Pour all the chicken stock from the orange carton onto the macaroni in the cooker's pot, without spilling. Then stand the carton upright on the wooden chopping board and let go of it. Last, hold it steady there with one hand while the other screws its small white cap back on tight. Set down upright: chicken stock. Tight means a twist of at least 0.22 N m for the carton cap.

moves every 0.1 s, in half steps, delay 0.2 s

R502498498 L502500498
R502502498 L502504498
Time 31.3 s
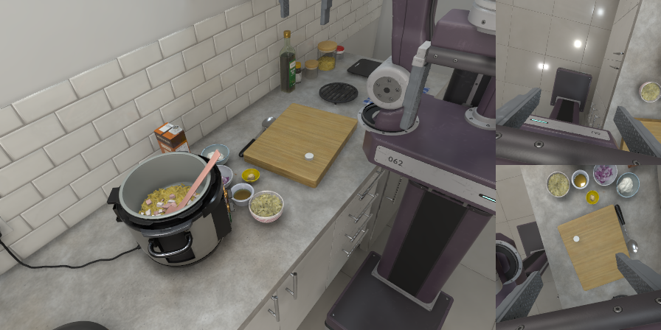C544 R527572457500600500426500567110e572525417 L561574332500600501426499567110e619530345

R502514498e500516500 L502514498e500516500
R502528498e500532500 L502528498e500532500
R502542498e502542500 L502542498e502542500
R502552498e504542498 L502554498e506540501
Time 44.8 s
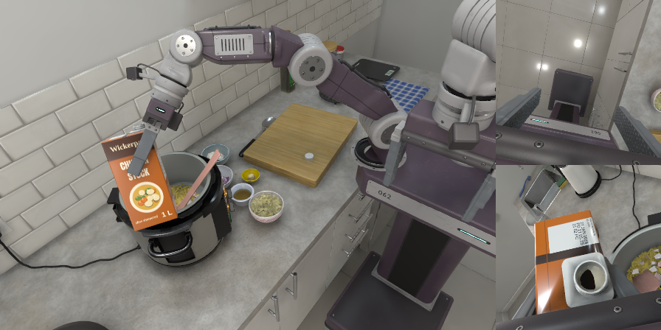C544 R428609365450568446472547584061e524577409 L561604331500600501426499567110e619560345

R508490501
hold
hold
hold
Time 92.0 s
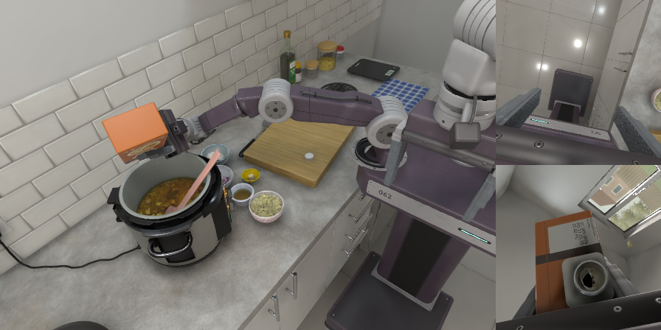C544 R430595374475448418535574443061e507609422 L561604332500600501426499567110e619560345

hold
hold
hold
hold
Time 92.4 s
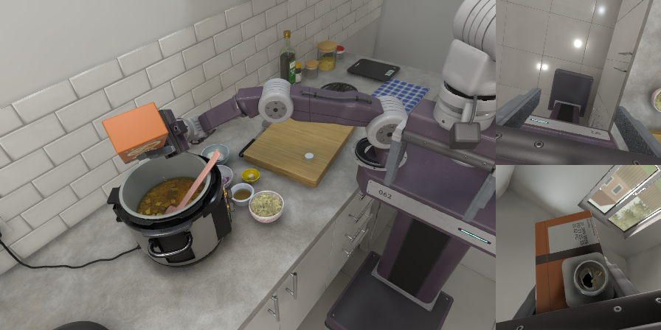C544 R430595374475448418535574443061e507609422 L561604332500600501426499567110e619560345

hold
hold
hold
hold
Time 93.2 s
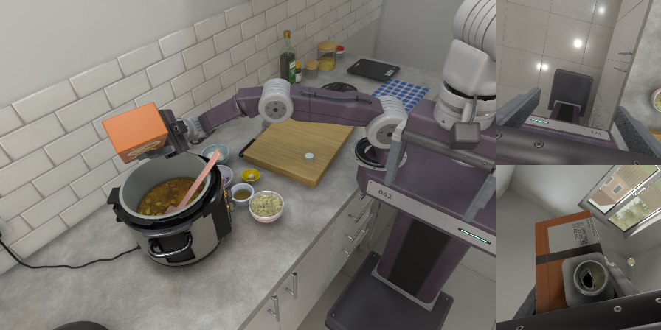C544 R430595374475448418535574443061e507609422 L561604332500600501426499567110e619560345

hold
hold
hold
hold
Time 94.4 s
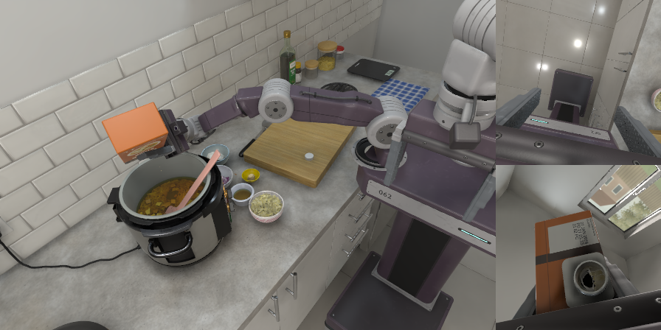C544 R430595374475448418535574443061e507609422 L561604332500600501426499567110e619560345

hold
hold
hold
hold
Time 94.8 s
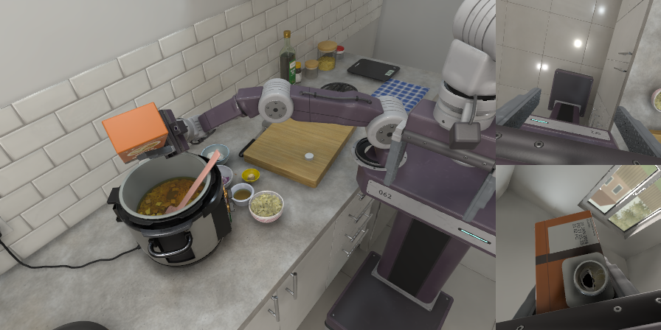C544 R430595374475448418535574443061e507609422 L561604332500600501426499567110e619560345

hold
hold
hold
hold
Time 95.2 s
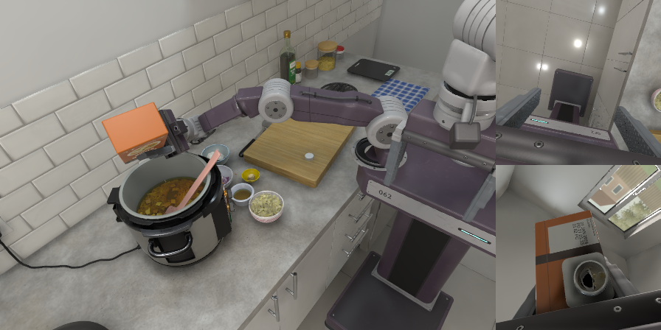C544 R430595374475448418535574443061e507609422 L561604332500600501426499567110e619560345

hold
R504502498504502501500
R503510496509504505500
R503520492513508508500
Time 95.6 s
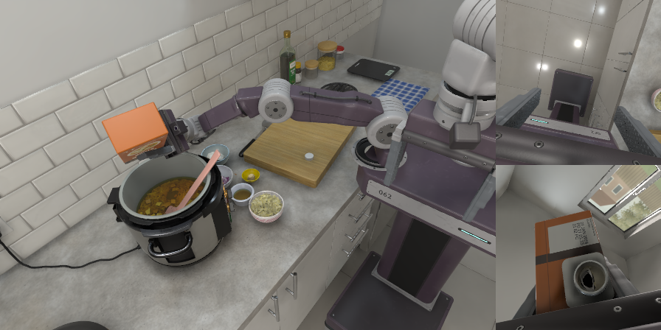C544 R430595374475449418535574443061e507609422 L561604332500600501426499567110e619560345

R503530488519512510500
R502538484526514513500
R502540480530516514500
R502538480532516514500
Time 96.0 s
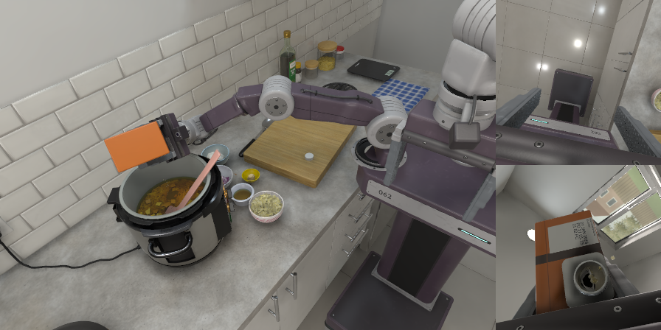C544 R429601372472457415527582449061e507607423 L561604332500600501426499567110e619560345

R499534478532516512500
R500528480534514512500
R500524480536514512500
R500522482536512512500
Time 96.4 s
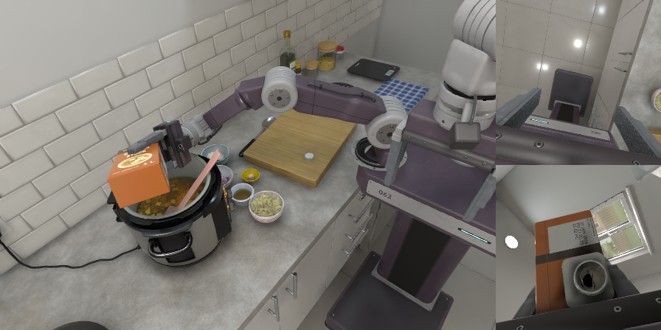C544 R429610367465473410513594467061e509600422 L561604332500600501426499567110e619560345

R498522484535510510500
R499522488537508509500
R499520488537508509500 L502500500
R499520490537508508500 L498506500500502504500
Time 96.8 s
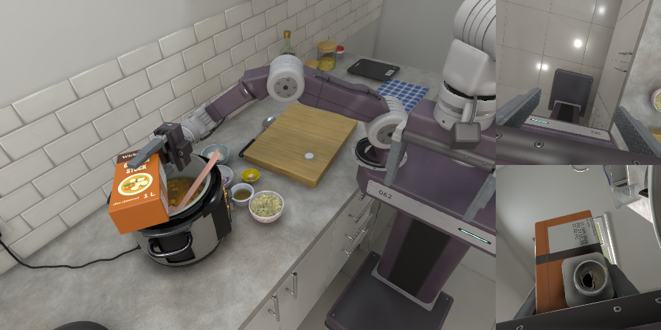C544 R427615364458494409503600492061e513592420 L561604332500600501426499567110e619560345

R499518490537508508500 L492514499501506508500
R505516491535506510500 L482528498502510514500
R515514492534502512500 L471538497501516522500
R530512494532496514500 L464548498501520528500
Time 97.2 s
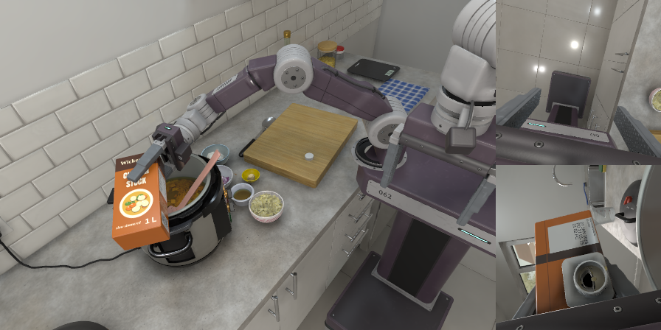C544 R426620361453515413497598519061e517586418 L559606331496600501428496569110e620559345

R542508499530490516500 L456556499502522530500
R557504501526484517500 L453560498502522532500
R565500504525480519500 L452560500502524534500
R569500506525478519500 L452558500502524534500
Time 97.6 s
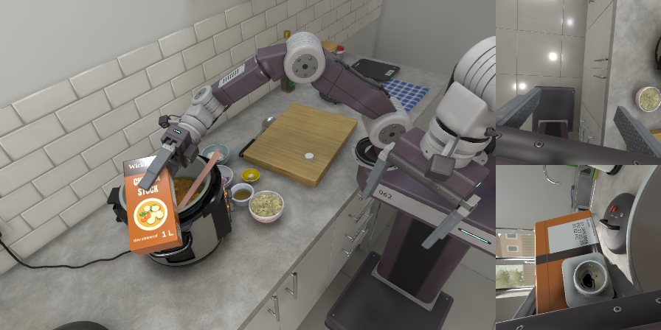C544 R433623361454530416485590540061e522578416 L550617331478597504440483578110e626557346

R571500503525476519500 L454556502502522532500
R569500504525474519500 L454550504500522532500
R563500504525476519500 L455542508500524532500
R555500503523476519500 L456530516498524532500
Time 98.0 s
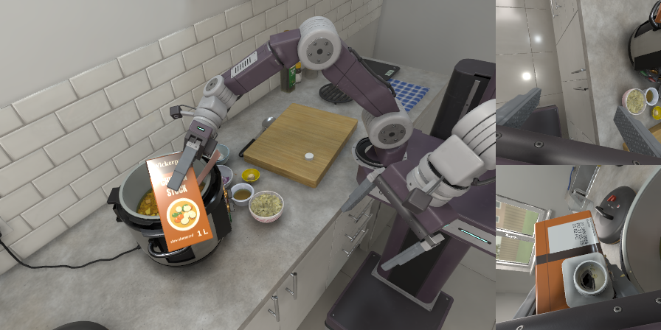C544 R447623361462538416465578552061e530571416 L540630331458590511460470586110e627557345

R549502502523476519500 L457518523496524531500
R541502503525476519500 L458508531494524531500
R534502502525476519500 L458502533494524531500
R532504502525478519500 L460498535494524529500
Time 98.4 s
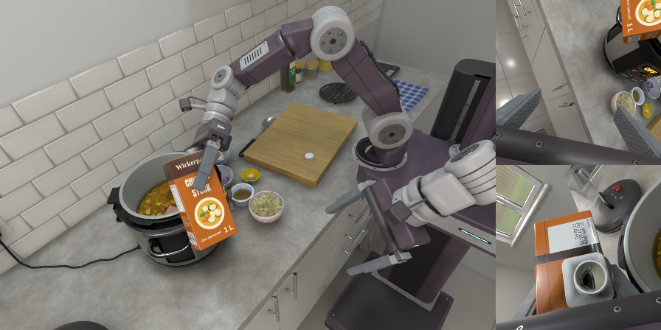C544 R457624362469548418445562557061e536566416 L530636335442579519483466592110e625558343

R532504502525478519500 L462496535491522527500
R533506504525478519500 L462498535491522527500
R535506506525478521500 L462498537494524529500
R539508507525478521500 L459496539492522529500
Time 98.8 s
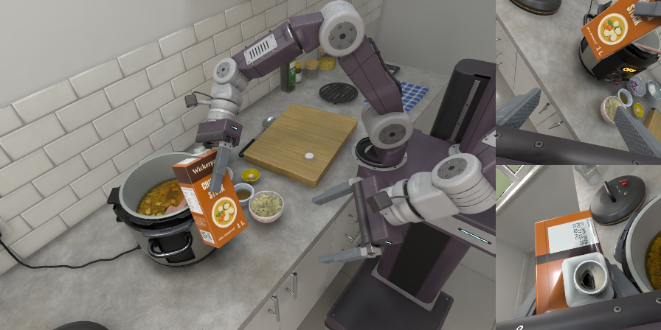C544 R463625363474559423428542556061e540564415 L521636342431568525504470595110e621559343

R541510509525478519500 L453494544490520530500
R544512511525478519500 L448494551486518530500
R544514511525478519500 L444492553484516530500
R539512509522480517500 L448492551483514528500
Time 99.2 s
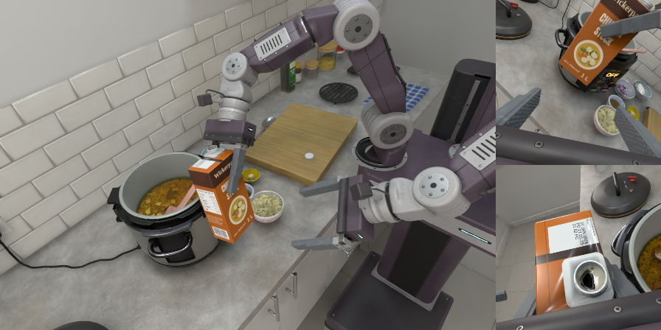C544 R471628365476568431415520549061e547561414 L511636350423556531524480595110e615562342

R533508506520484514500 L455492546485510526500
R525504505515488510500 L468492534490508519500
R517502504509492507500 L479492523494504513500
R512500501 L489496511497502508500
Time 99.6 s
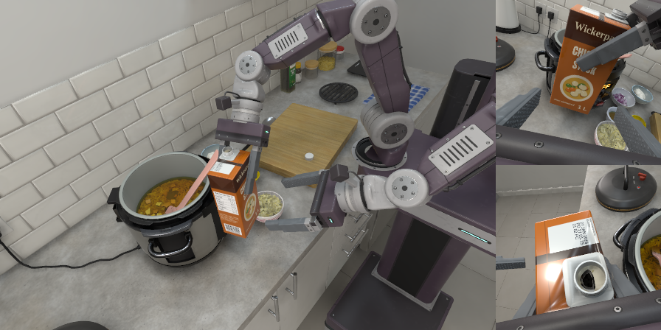C544 R478630367476575439408503539061e554558413 L500636360417545532535496594110e607566345

hold
hold
R502498500502500500500 L504498500500500500500
hold
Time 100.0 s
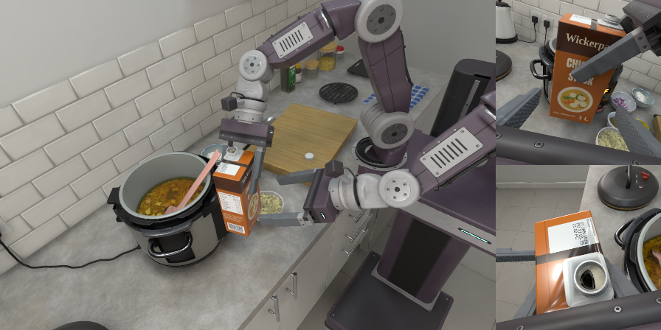C544 R480631367476576440407500537061e556557412 L498635362415542533536500593110e605567346

hold
hold
hold
R502498500
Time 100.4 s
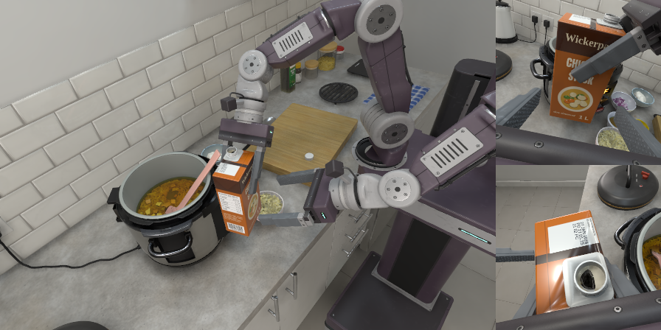C544 R480631367476577441407500537061e556557412 L498635362416542533536500593110e605567346

R500500500 L504496501
hold
R502500500 L504496500
hold
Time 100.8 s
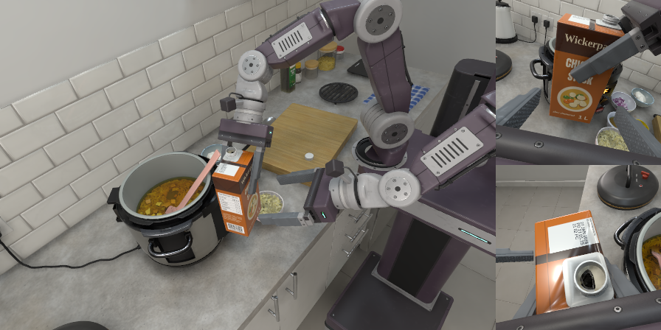C544 R479631367477577441407500537061e555557412 L498635362415542533536500593110e605567346

hold
hold
hold
hold
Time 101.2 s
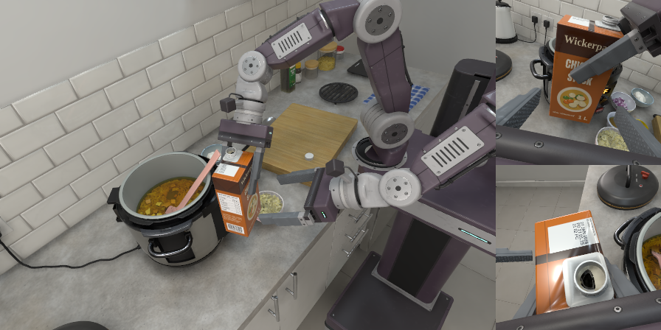C544 R479631367476577441407500537061e555558412 L498635362416542533536500593110e605567346

hold
hold
hold
L497502504
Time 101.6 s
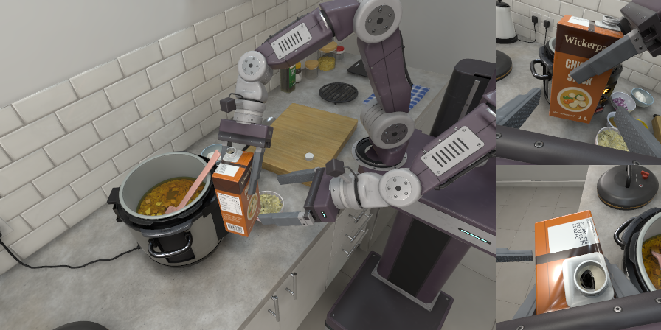C544 R479631367476577441407500537061e555558412 L498635362416542533536500593110e605567346

L487508508
L473514511
L464518515
L456522518
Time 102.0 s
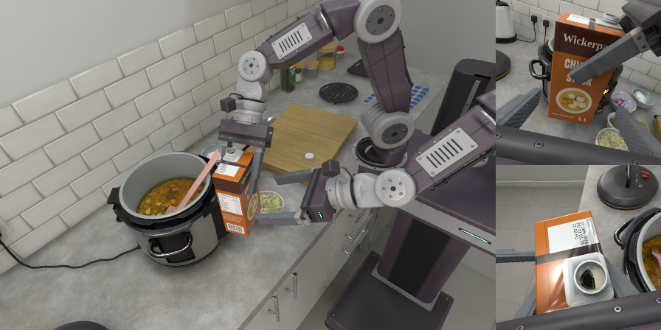C544 R479631367476577441407500537061e555558412 L496636363416542533536500593110e604568347

L454524520
L456524520
L460520517502500502500
L469514514
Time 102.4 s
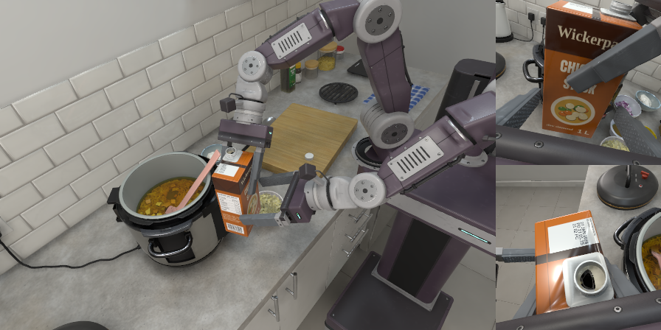C544 R479631367476577441407500537061e555558412 L486642367416543533536500593110e596574348

L481508508
L492502503500500500500
hold
L504498500
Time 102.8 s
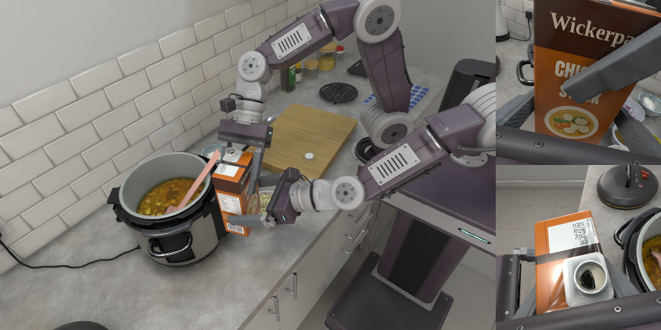C544 R479631367476577441407500537061e555557412 L479645370416542534537499593110e590580349

hold
L504498500500500500460
L504498500500500500460
L502498500500500500460
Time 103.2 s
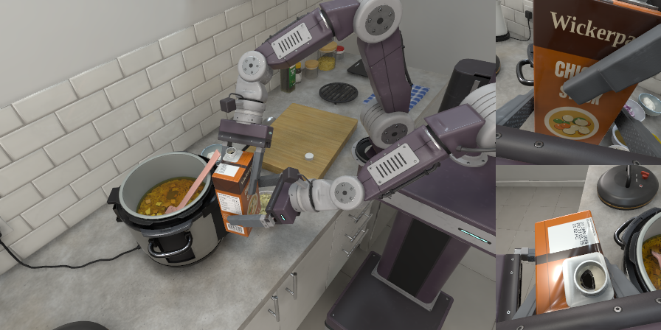C544 R479631367476577441407500537061e555557412 L479645370416542534537499593110e590581349

L502496504500502502460
L504498503498502502490
L504498503498500500490
L504498503498500500490
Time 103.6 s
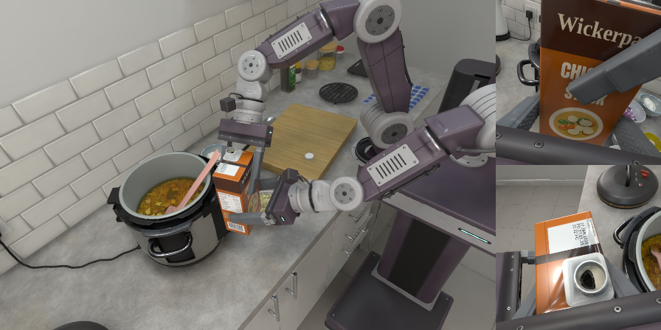C544 R479631367477577441407500537061e555557412 L479645369416542534537499593091e590581349

hold
hold
hold
hold
